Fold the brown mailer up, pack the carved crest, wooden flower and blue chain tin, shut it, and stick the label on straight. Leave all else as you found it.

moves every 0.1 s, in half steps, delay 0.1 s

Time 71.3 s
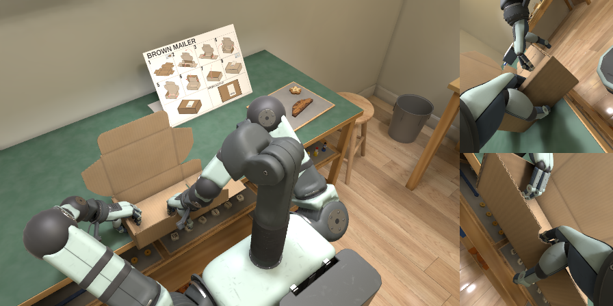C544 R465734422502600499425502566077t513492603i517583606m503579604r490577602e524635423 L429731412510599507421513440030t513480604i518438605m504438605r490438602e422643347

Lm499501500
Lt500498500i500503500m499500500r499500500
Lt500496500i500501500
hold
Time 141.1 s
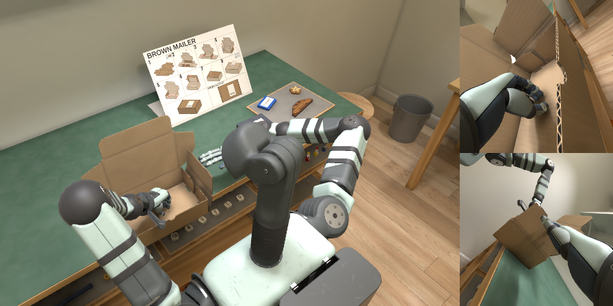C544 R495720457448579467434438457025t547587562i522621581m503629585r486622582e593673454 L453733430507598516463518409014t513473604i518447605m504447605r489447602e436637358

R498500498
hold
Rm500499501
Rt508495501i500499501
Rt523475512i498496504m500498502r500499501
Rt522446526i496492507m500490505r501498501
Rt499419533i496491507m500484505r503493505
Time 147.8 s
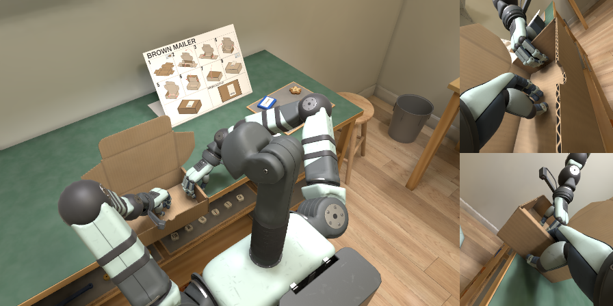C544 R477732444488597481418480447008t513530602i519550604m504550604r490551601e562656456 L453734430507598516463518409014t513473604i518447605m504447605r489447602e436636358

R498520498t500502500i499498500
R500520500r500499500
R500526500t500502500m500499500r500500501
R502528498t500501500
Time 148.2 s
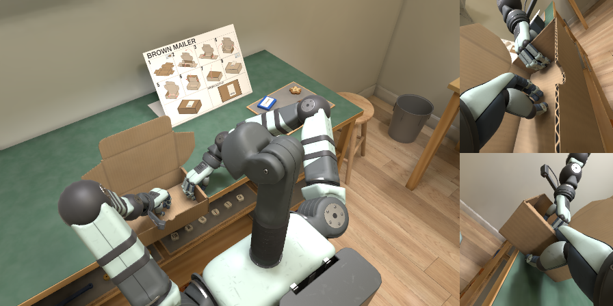C544 R477735444487597481418478447009t513529603i518550605m504552605r489552602e561657456 L453734429507598516463518409014t512473604i518447605m504447605r489447602e436637358

R502526498t499500500i500501500
Rt499500500r500499500
Rt499499500m500501500 Lt499516502
R504524499
R504504497502500498500 L494514499
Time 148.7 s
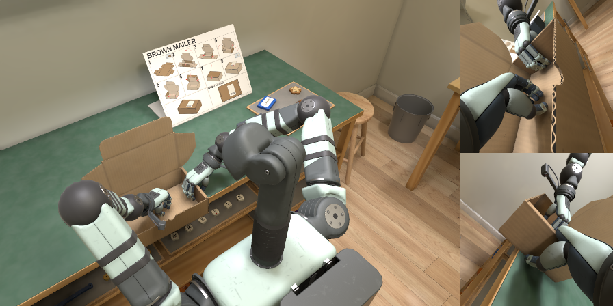C544 R476735444486597482418478447010t513528604i518550605m504551605r489552603e561658456 L453734429507598516463518409014t512473604i518447605m504447605r489447602e436637358

R504478497508500501500t500501500m500499500r500501500 L493506505
R503448495509502505500t501500500m500501500r500502500 L492502511t499516502
R503420495509504507500t501499500i500501500e537466478 L492500511t496513502
R504406497505506505500t500498500m500502500r500503500e539466476 L488500512t495509501
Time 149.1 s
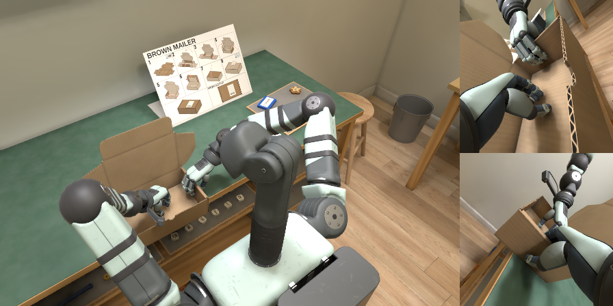C544 R477728444483598487418479447011t513528604i518551605m503552605r489553603e564654454 L452733432508599515463517409021t516481605i518447605m504447605r489447602e436637358

R503402504501508504500t499499501i500501501m500500501r500498500e537470477 L484502514t494504501
R513422522495510511500t499503501i500501501m500496501r500494500e549494489 L474504528t494500500
R527446545489514522500i500501500 L466504543t495496500
R540472567482518533500t500505500m500494500r500494499 L461506554t495493499
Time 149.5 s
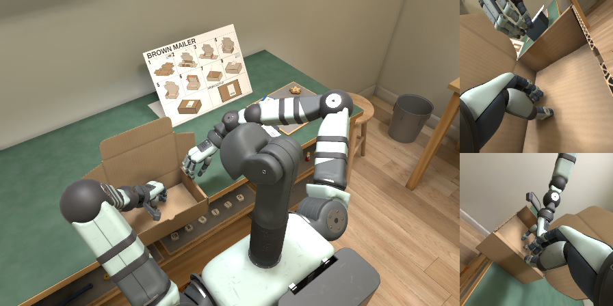C544 R479710447475596488416472453012t513528605i518552606m503551606r489550603e574649450 L448732437507599515463517409027t513486606i518447605m504447605r489447602e436638360

R546488580481520539500t500506500m500494500r500494499 L463506554t497492499
R525494589484520533500t500505500m500494500r500494500 L461504554t499492498
R492492588491516521500t500505499m500495499r500496500 L463504550t500493498
R470492587494516517500i500498500m500498499 L477504525t501495499
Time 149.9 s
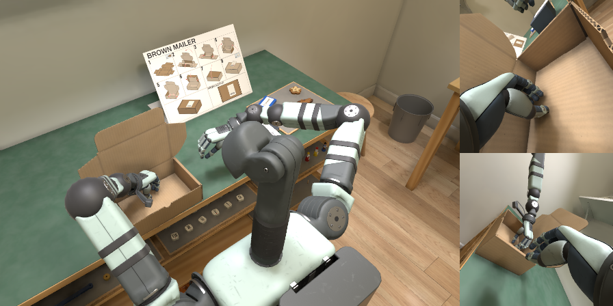C544 R484706465451585482420448469002t513533605i518553605m503544606r489543602e589661452 L440733448507599515463516409018t510477605i518447605m504447605r489447602e434644366

R466492586496516515500t501512495i499492498m500496498 L499504492t502498500
R470490587496516515500t502522489i499486495m500494496 L508508475t502499500r500499501
R472488585496516517500t504529483i499483493m501491495 L508516475t503501501
R480494555t503519489i500488495m501494496 L504516483t504503501
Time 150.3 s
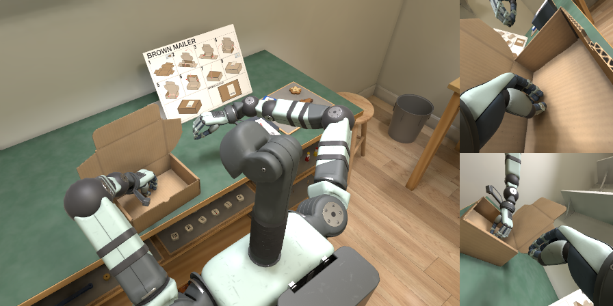C544 R477704484440579485424438480000t513542601i517548604m503540604r489542602e581667457 L439734448507598516463517409010t510470603i518447605m504447605r489447602e433646367

R491498521499504504500t501508495i500493497m500498499 Lt505506502
Rt499499499i499498499m499500500 L503514492t506509503
Rt499492502i499502500m499502501 Lt507511503
R500500498t499493502i499502501 Lt507512504
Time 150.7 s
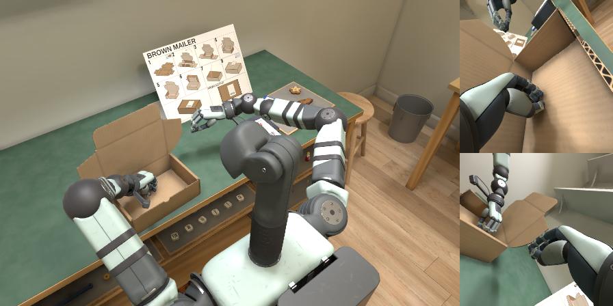C544 R475703489437576486425436483000t514543601i518549604m504540603r489542602e577670459 L439734448506598517463518409008t509467602i518447605m504447605r489446603e433645366

Rt499495502i500501501 Lt508514504
R486500504500498500500t498492503i500501501m500501502 Lt508515504
R454498519502488500500t498496502i500497500 Lt509516503
R429500524502480500500i500495500 Lt508516503
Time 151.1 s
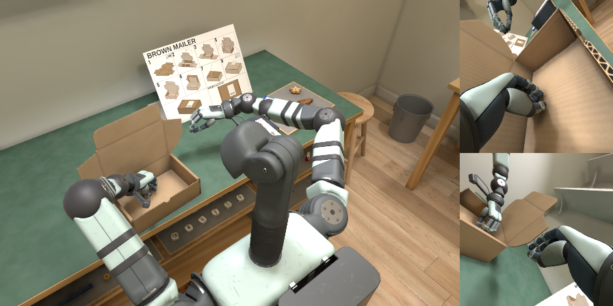C544 R473703490437576485426436482000t513536603i518551606m503541605r489542602e576671460 L439734448506598517463518409010t512469603i518447605m504447605r489446603e433645366

R423504515500482500500t499500501i500495500 Lt507516503
R441502494498488500500t499501501i500495500 Lt505516503
R460500471t499501500i500495500
R486500456500498502500t500513494i499491496m500496497 Lt502517502
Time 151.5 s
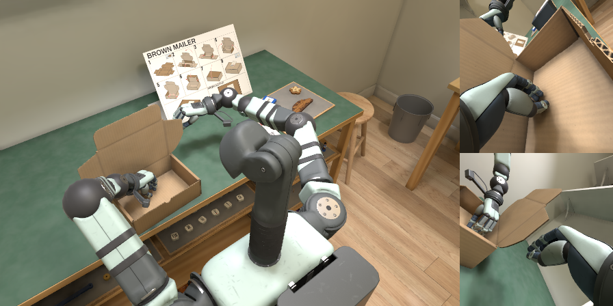C544 R459704492440576477428436473000t512535604i518546606m503542606r489542602e557677463 L439734448507598517463518409012t516471604i518447605m504447605r489446603e433645366

R525500446499496504500t502521489i499486493m501493496 Lt501517502
R550500442499492506500t501512494i499492496m500496497
R546502439499490504500t500501500i499498500m500499500e558492496 Lt500518503
R525504438t499498501i497501501m499500500
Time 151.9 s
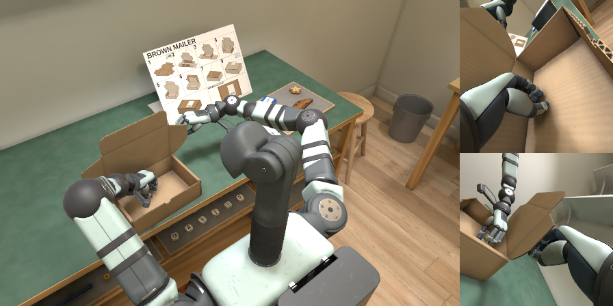C544 R465704481438574474431433471000t512540602i520542604m504541605r489542602e564674462 L440733448507598516463518409015t517474604i518447605m504447605r489446603e433645366

R500502441500502500500 Lt496513502
R480500442500514500500 Lt496497499i500503499m500502499r500499500
R466496446500530500500t500501499i500502500 Lt496489497i500506498m500503499
R457494454500546500500 Lt497488496
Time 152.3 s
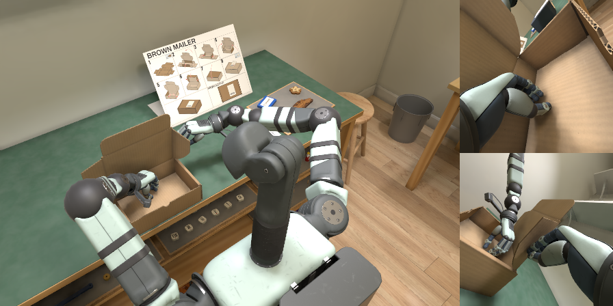C544 R465705469436574478430433475000t511537603i518541605m503542605r489542602e572670460 L440733447507598516463517409016t517476605i518449605m504447605r490447602e433645366

R448496461500558498500t500501499 Lm500502500
R445500469500562498500 Lt497504502i500495502m500498501
R443500482500562500500 Lt497509504
R443498496500558500500i500499500e431472496 Lt497513504
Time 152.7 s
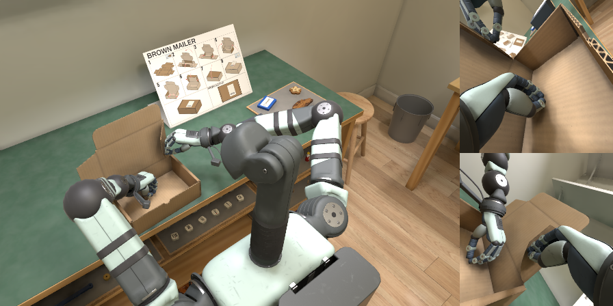C544 R455704463434575505426433506000t511537603i518544605m503540605r489542602e572663458 L440734447507599516463517409003t514465601i518450605m504449605r490447602e433646366

R447498508500548500500e424476495 Lt497514504
R454498515500536500500e432482494 Lt498515504
R464500519500524500500t500500499m500501500 Lt498516504
R474500516500512500500 Lt498517504
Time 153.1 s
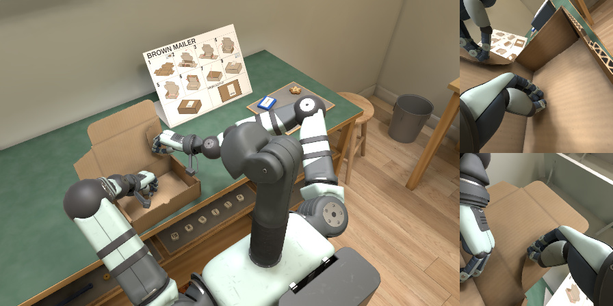C544 R445704466438574526431433529000t511537603i518544605m503541605r489541602e559658457 L440734448507598516463518409007t513467603i518447606m504447605r490447602e433646366

Lt498519503
R506500497500494500500 Lt498520503
R538500480502476500500 Lt498521503
R565500477502458500500 Lt498522503
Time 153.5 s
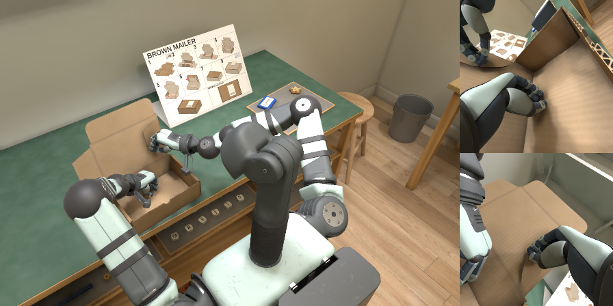C544 R445704466438575525431433528000t511536602i518544605m503541605r490541601e556657456 L440734448507598517463518409009t513468603i518447606m504447605r490447602e433646366

R579498491500442500500i500499499 Lt497523503
R579488499500448500500t500499501m500501501r500501500 Lt497524502
R570460482497478496500t499492502i500507501m499509502r500508501 Lt497524502
R550432467493506493500t499482502i500513501m498520503r500515501
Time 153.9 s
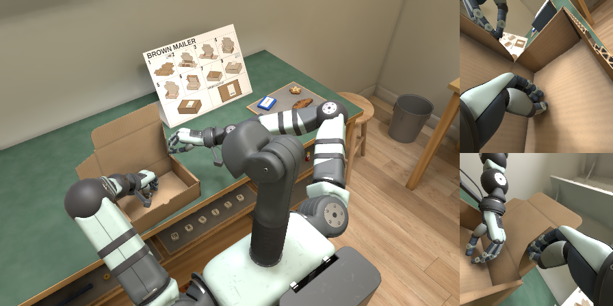C544 R461702464434575504425434504000t511536602i518543605m503542605r489542602e575662457 L440733448507598517463518409013t512472604i518447606m504447605r490447602e433645366

R520412473488522490500t500478501i500518501m500519500r500518500 Lt498521502
R497402490482528486500t501484500i500515500m501512499e499432462
R482394505478530485500m500509499r500509499
R475394510476532487500t501497500m501505499r500505500 Lt499519501
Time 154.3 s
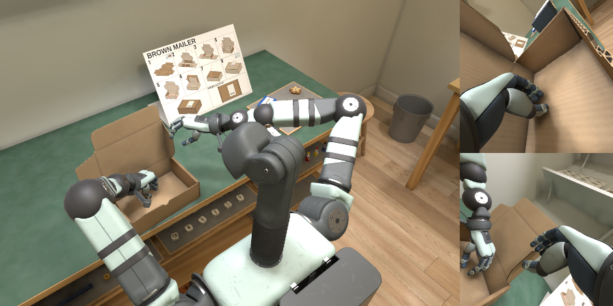C544 R465684460440580505423441523033t511516604i518561606m503561606r489560602e583651449 L440733448507598517463518409016t512476605i518447606m504447605r490447602e433645366

R467398511476532487500m500503500
R454412515476534489500 Lt499517501
R431438524477536491500t501501501i499500500m500499500
R417466526479536495500 Lt499516501
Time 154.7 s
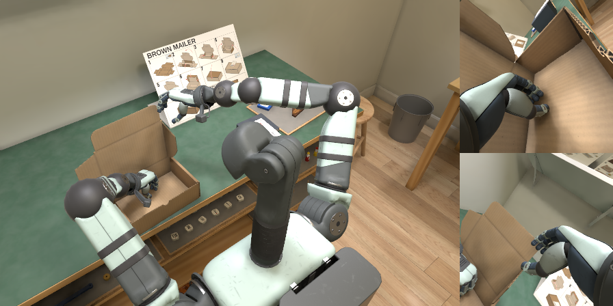C544 R457663463448586504427454551038t512514604i518563606m503565606r489564602e572635439 L440733448507598516463518409017t512477605i518447606m504447605r490447602e433645366

R418494522481530497500
R433516512488522500500 Lt499515501
R456536500
R477540493500504500500t500503500i500496500m501497500r500497500
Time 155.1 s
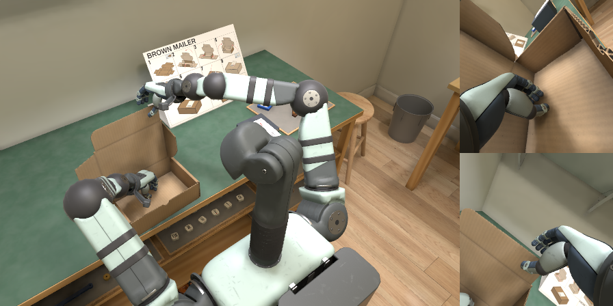C544 R442663467451587504438462569036t513515605i517563606m503564606r489564602e551631434 L440733448507598516463518409016t513476604i518447606m504447605r490447602e433645366

R491526495t500506500i500494500m501494500r500495500 Lt499515502
Ri500494500r500495500 Lt499514502
Rt500505500i500494500m500494500r500495500
Rt500505500i500494500m500494500r500495500 Lt499513502
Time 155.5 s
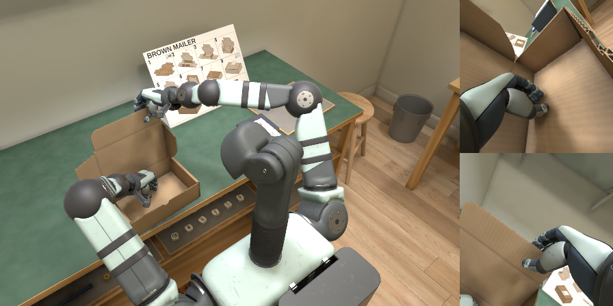C544 R440668466451587504439462569026t513520605i517558606m504558606r489559602e547632434 L440733448507598516463518409016t513475604i518447606m504447605r490447602e433645366

Rt500505500i500494500m500494500r500495500
Rt500505500i500493500m500494500r500495500
Rt500506500i500493500m500494500r500495500 Lt499513502
Rt500506500i500493500m500494500r500495500
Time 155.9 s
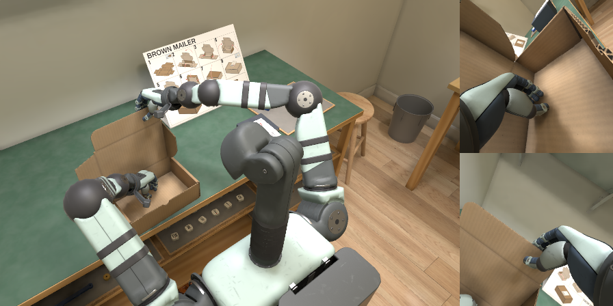C544 R440668466451587504439462569013t513525605i517551606m504552606r489553602e547632434 L440733448507598516463518409015t513475605i518447606m504447605r490447602e433645366

Rt500506500i500493500m500494500r500495500 Lt499512502
Rt500506499i500494499m500494499r500495500 Lt499512501
Rt500503499i500497499m500496499r500494500
Rt501512496i500492497m500498498r500492500
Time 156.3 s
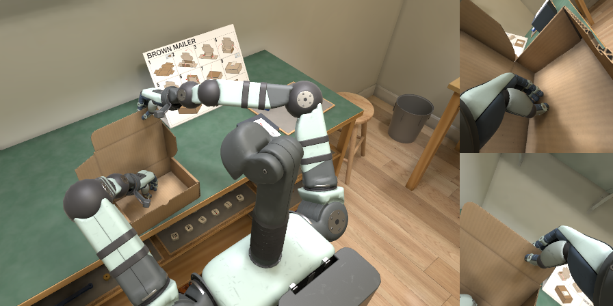C544 R440668466451587504438462569003t513530605i517545606m504544605r489547602e547632434 L440733447507598516463518409015t513475605i518447606m504447605r490447602e433645366

Rt502524489i499486493m500496497r500493500
Rt504533482i498480490m500493496 Lt499511502
hold
Rr502494497
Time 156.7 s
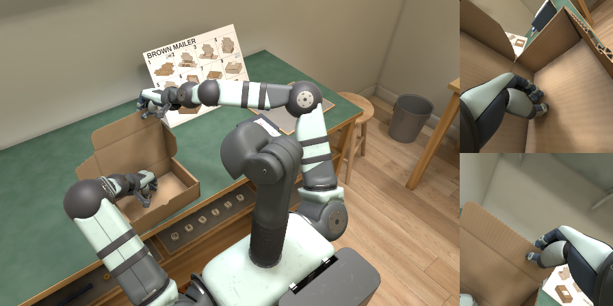C544 R440668466452587504438463569000t513533604i518544605m503543604r489541603e547632434 L440733447507598516463518409015t513475604i518447606m504447605r490447602e433645366

Rt503529484i498480490m501493496r502493496
Lt499511502
Rr501495497
Lt499510502
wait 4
R518502483511498519500
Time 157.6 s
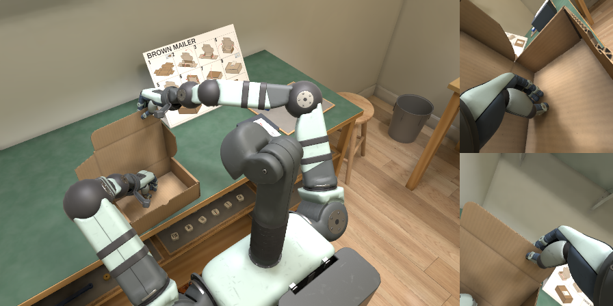C544 R440668466452587504438463569000t513533604i517543605m504542604r490540602e547632434 L440733447507598516463518409014t513474604i518447606m504447605r490447602e433645366

R535504465521494535500e571514528
R542510458526492543500 Lt498510502
R535516465528490542500
R530524469528490540500
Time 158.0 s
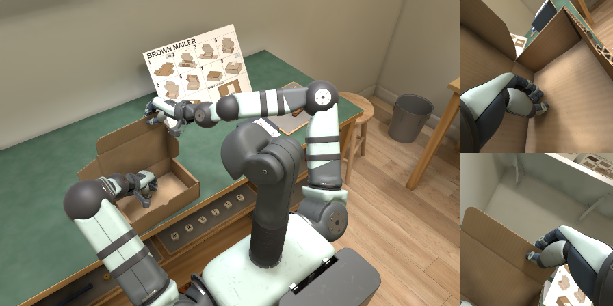C544 R446669459432572513447439559000t513533604i517544606m504542604r490540602e558634439 L440733447507598516463518409014t513474604i518447606m504447605r490447602e433645366

R526530472526488539500
R519534479523488535500m500494497r500497499e520582566 Lt499511501
R514536486522490529500e506602570 Lt499511501
R509540493522492527500i498478489e488614568
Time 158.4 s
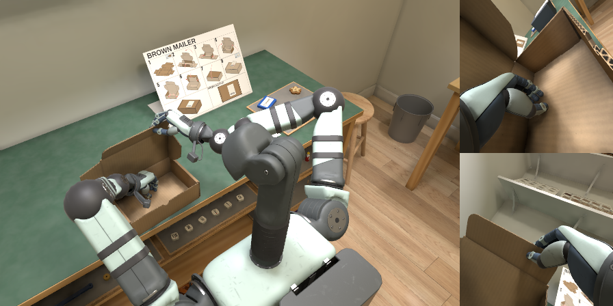C544 R451672453414548518463417541000t513534603i517545606m503543604r490540602e567646449 L440733447507598516463518409014t512474604i518447606m504447605r490447602e433645366

R508546497522490527500t503527485i498477488m501493496r501495498e472620559
R507550503522490525500t504527484i498478489
R499550508517494518500 Lt500510502
R495548511510498511500t502518491i498486494m501495497r501495498
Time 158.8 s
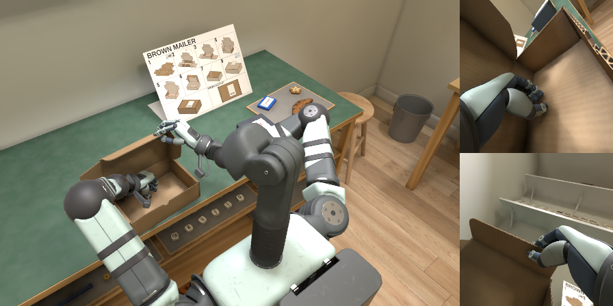C544 R453677451405528517477406526000t514536603i518545606m503545605r488543604e563667460 L440733447507598516463518409014t512473604i518447606m504447605r490447602e433646366

R499542504t500505498i499497499m500498499r501497499 Lt500511502
R502540500t501501500i500502501m500499500r501497499
R499542504t501501499m500499499r501496498
R492544511t502503499
